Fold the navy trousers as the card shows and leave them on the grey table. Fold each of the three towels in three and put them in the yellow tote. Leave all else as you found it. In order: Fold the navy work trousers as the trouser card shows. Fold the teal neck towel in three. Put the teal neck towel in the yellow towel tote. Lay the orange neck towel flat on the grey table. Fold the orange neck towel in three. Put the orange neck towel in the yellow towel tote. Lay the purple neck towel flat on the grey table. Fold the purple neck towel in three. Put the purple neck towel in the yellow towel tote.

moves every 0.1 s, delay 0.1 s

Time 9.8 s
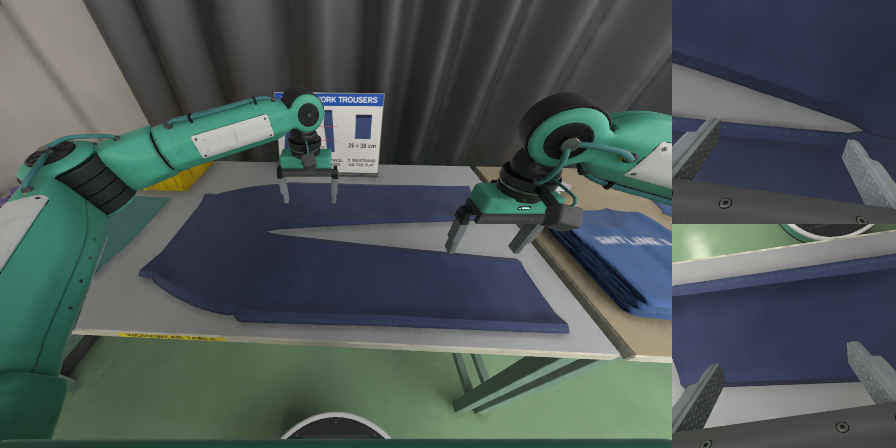C542 R572580320499600500400499500110e653540278 L487587369500600500400500499110e406547325 E500542

R499475498e499480502 L499475498e502479501
R499475499e499479502 L500475499e502479501
R499478499e499479502 L500478499e502480501
R499478499e499478502 L499478499e501479501
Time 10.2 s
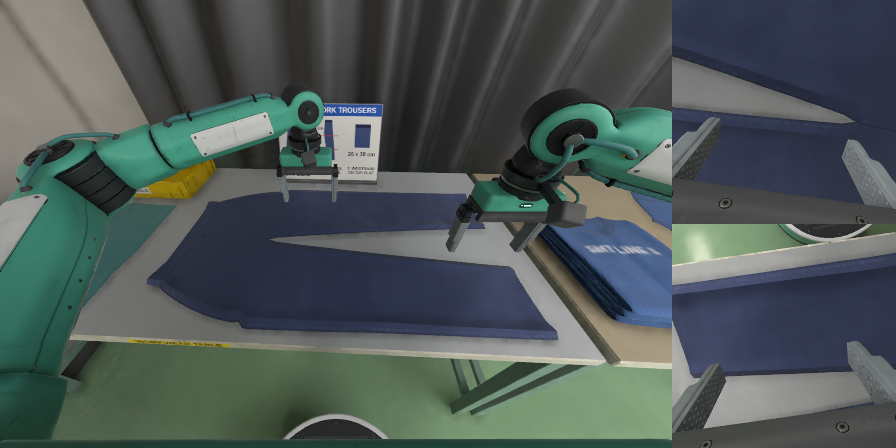C542 R572579320499600500400499500110e653540278 L487586368500600500400500499110e406547325 E500542

R499476499e499477501 L499477499e501478500
R499478499e499480501 L499479499e501481501
R499481499e499482502 L499481499e501483501
R499481499e499481502 L499480499e501482501
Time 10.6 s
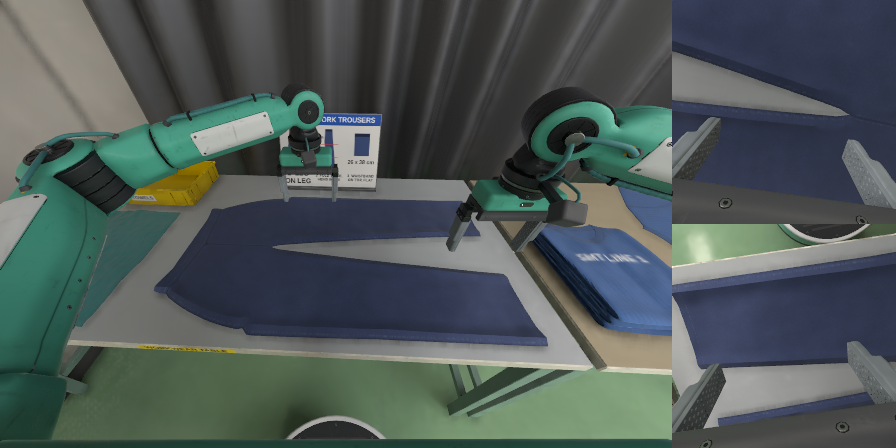C542 R572578320499600500400499500110e653538278 L487586369500600500400500499110e406546325 E500542

R499479499e499480501 L499479499e501481501
R499480499e499481501 L499480499e501482501
R499482499e499482502 L499482499e501483501
R499487499e500483502 L499487499e500485501
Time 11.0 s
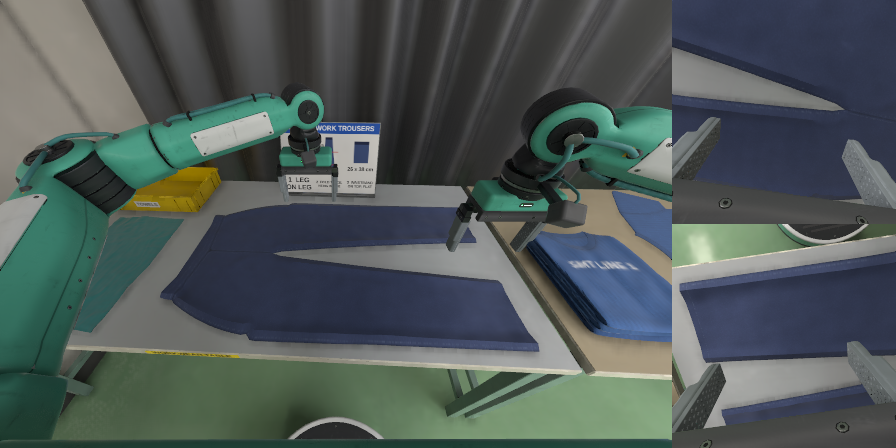C542 R572579321499600500400499500110e653538278 L487586369500600500400500499110e406546325 E500542

R499493499 L499494499
hold
hold
hold
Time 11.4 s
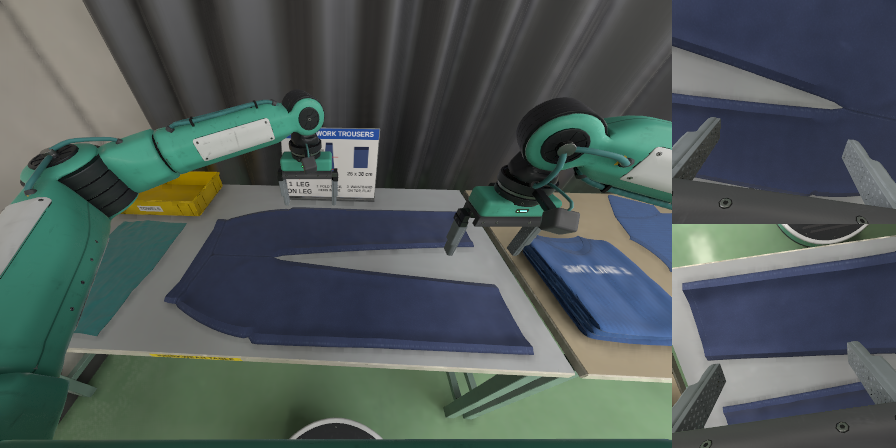C542 R572581321499600500400499500110e653539278 L487589369500600500400500499110e406547325 E500542

hold
hold
B506499500
B518498500
B530497500
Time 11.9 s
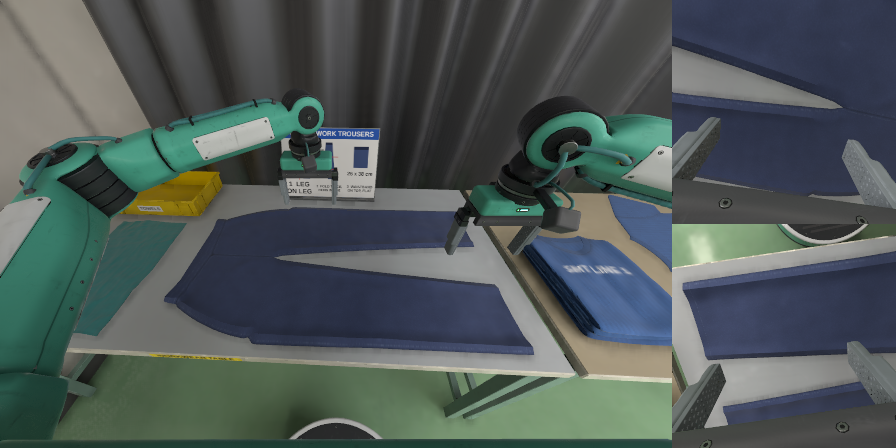C542 R572580321499600501400499500110e654539280 L487588369500600500400500499110e406547327 E500542

B540496500
B546495500
B547494500
B542495500
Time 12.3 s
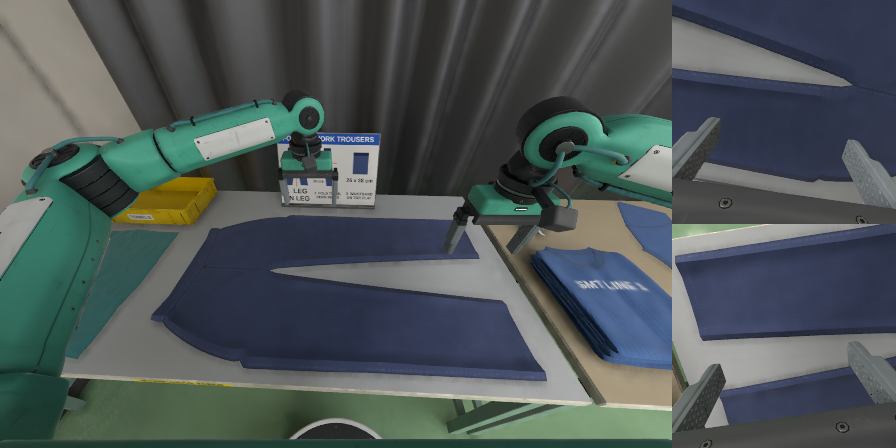C542 R572581321499600500400499500110e653539277 L487589369500600499400500499110e406547324 E500542

B534496500
B523497500
B511499500
hold
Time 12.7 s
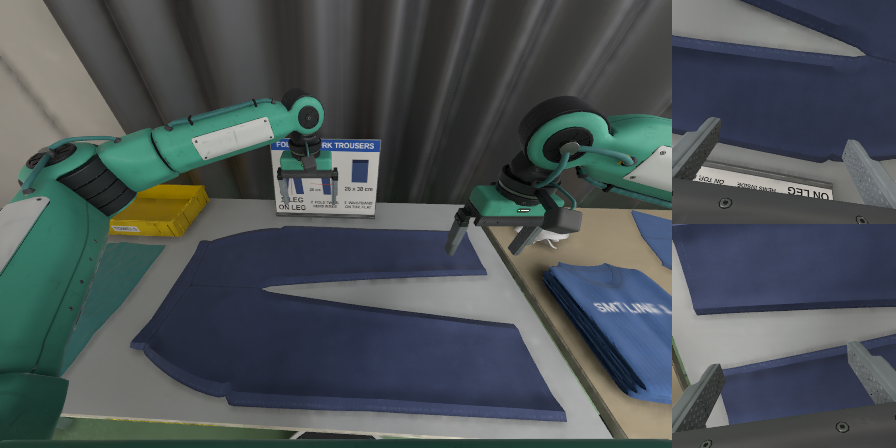C542 R572581320499600500400499500110e653539277 L487588368500600500400500499110e405547324 E500542

hold
hold
hold
hold
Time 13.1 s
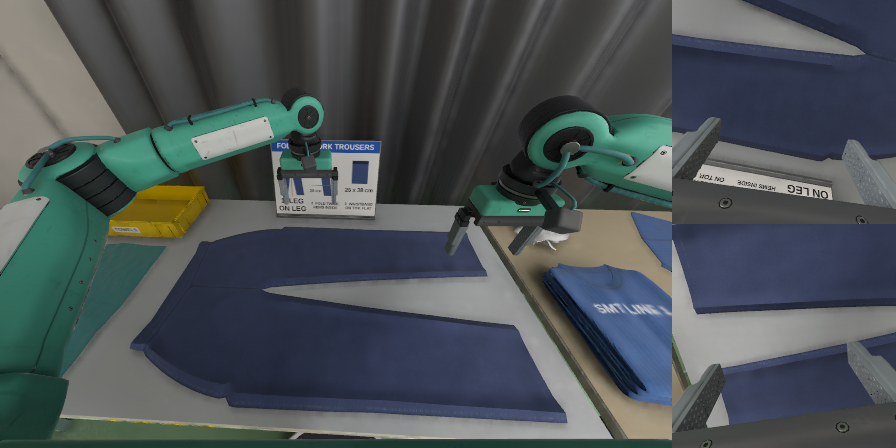C542 R572580321499600500400499500110e654539278 L487588369500600500400500499110e406547326 E500542

hold
hold
hold
hold
